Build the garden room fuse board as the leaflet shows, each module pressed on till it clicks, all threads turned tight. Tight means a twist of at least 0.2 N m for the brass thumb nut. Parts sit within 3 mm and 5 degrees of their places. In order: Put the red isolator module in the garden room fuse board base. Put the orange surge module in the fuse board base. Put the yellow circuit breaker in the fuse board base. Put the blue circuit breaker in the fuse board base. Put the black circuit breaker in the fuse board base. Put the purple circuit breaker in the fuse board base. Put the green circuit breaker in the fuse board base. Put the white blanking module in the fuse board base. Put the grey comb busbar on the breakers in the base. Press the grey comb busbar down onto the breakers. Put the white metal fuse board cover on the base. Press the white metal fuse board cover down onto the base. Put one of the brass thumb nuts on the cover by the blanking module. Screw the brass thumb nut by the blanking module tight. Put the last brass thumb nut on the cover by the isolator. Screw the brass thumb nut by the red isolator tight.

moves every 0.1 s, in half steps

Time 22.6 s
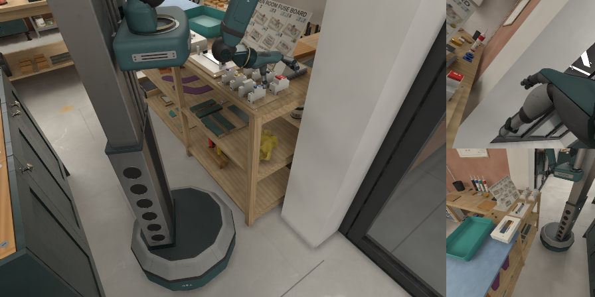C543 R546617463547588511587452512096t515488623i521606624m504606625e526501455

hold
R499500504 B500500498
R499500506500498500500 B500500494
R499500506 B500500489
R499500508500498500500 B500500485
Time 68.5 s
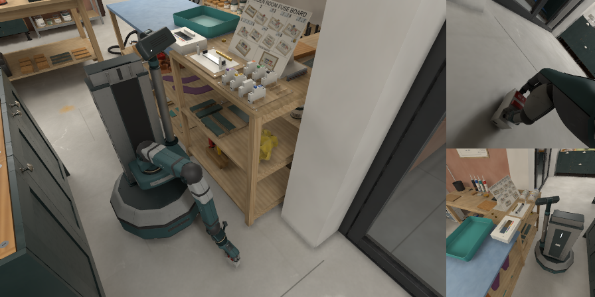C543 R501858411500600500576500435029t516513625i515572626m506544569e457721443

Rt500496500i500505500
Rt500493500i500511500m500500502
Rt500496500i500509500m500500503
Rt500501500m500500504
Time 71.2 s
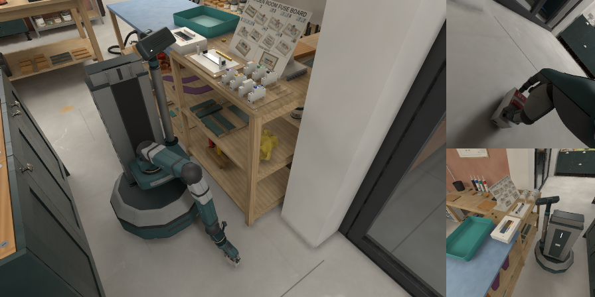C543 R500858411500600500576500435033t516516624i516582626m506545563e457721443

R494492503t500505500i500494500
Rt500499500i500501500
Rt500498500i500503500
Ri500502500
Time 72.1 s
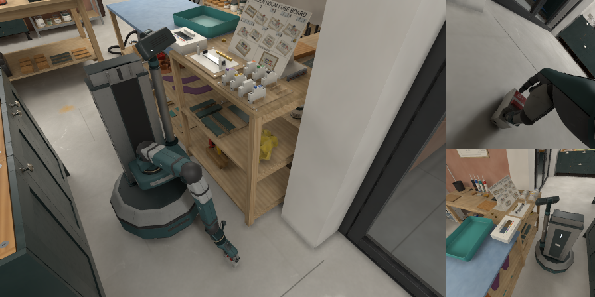C543 R499857411500600500576500435036t516512624i516582626m506543567e457720443

Rt499505500i499496500m500500507
R500502500
hold
R500502500t500499500i500494500
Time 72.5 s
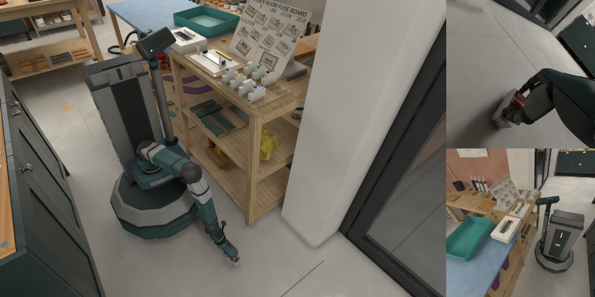C543 R499858411500600500576500435031t515515624i515579626m506543573e457720443

R500502500i500494500
Ri500494500
Ri500493499
Ri500493500
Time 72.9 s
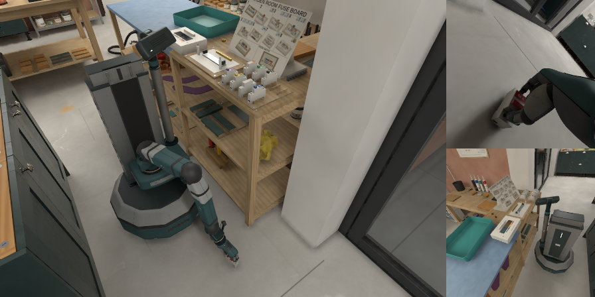C543 R499858411500600500576500435030t515514624i515573626m506543574e457721443

R500500500t500502500i500496499
Rt500509499i501492498m500500499
Rt501516498i502487496m500500497
R500494500t501518497i502485496
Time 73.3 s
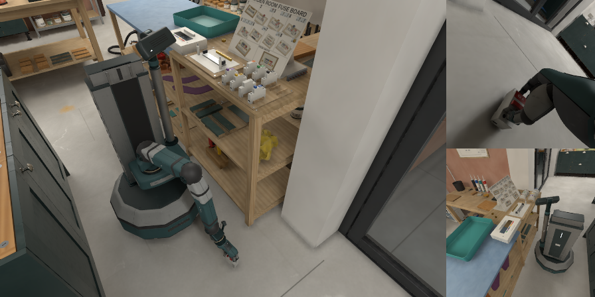C543 R499858411500600500576500435027t515515624i515570625m507543572e457721443

R500484500i502484496m500500497
R500464500m500500497
R500440500m500500497
R500420500m500500497
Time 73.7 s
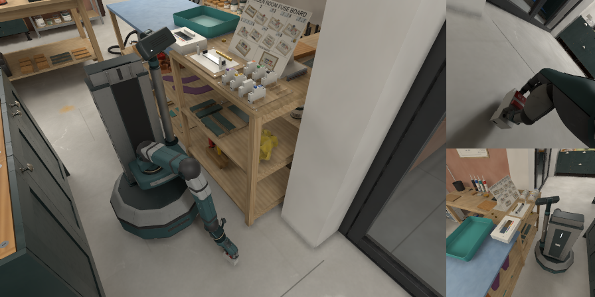C543 R499851411500600500576500435027t515516624i515570625m507544569e456714444

R502410500
R502408500m500500497
R500408500
R500408500
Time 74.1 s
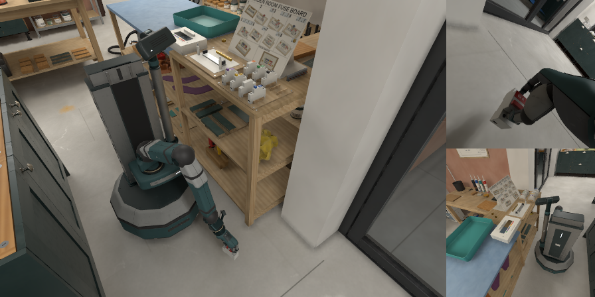C543 R499831411501600500576499435026t515516624i515570625m507544565e451698448

R500406500m500501498
R500426500
R500462500
R500492500
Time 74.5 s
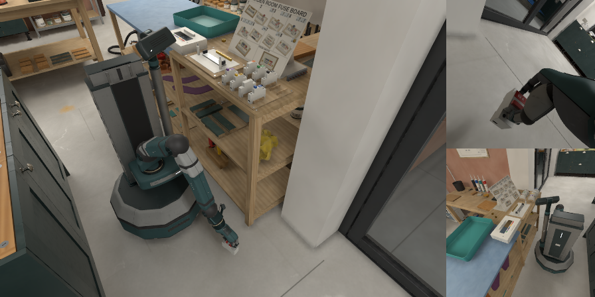C543 R499819411500600500576500435027t515516624i515570625m507545564e446687453

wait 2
R500498500
R500492500e500494500
R500486500e500486500
R500478500e500480500
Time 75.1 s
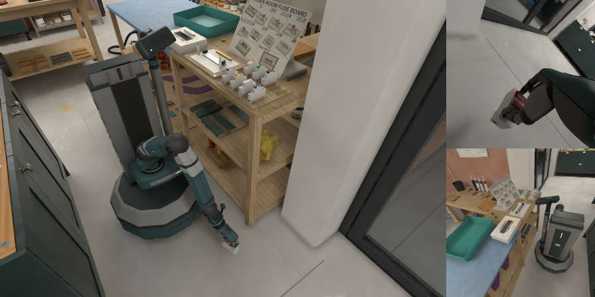C543 R499818411500600500576500435027t515516624i515570625m507545564e446686453

R500472500e500474500
R500466500e500466500
R500460500e500460500
R500454500e498456502
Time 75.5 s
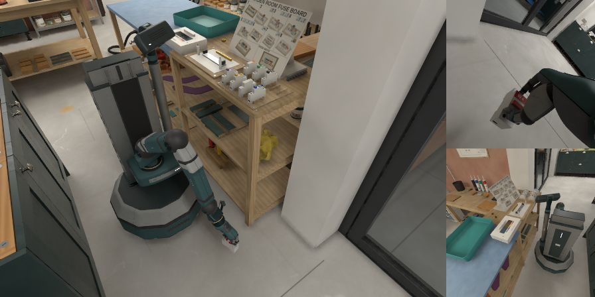C543 R499811411500600500576500435027t515516624i515570625m507545564e446679453

R500446500e495450505
R500450500e496452503
R500452500e498454500
R500456500e500456500
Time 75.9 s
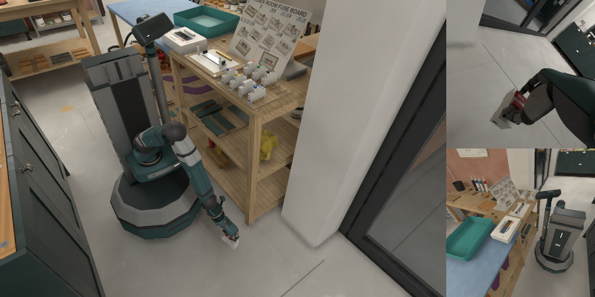C543 R499801411500600500576500435027t515516624i515570625m507545564e445669453

R500454500e500456500
R500456500e500456500
R500456500e500456500
R500454500e500456500
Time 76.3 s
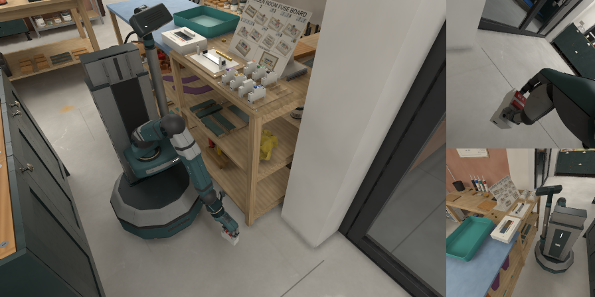C543 R499792411500600500576500435027t515516624i515570625m507545564e445660453

R500452500e500454500
R500452500e500454500
R500456500e500456500
R500458500e500458500
